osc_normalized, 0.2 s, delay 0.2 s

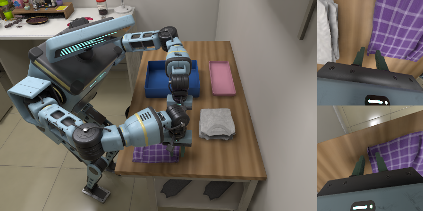R 634 -132 36, 1 -1 -100, -95 -31 0, 32. L 565 65 37, -1 0 -100, -95 -31 1, 32. Base. Camera 871 -722 874, -34 66 -67, 91 42 -5

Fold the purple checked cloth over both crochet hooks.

[0.000, 0.004, -0.048, 0.000, 0.000, 0.000, 0.42, 0.000, -0.003, -0.043, 0.000, 0.000, 0.000, 0.42, 0.000, 0.000, 0.000]
